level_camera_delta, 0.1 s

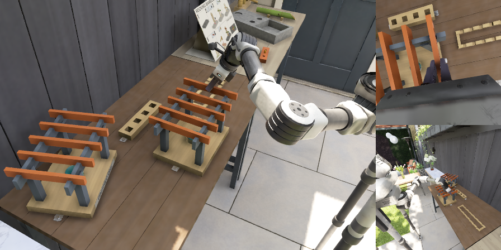R 112 632 967, -40 90 20, 44 0 90, 11. Camera 828, 3 65 76, 100 -4 0

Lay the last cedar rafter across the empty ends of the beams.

R500505500500500500496
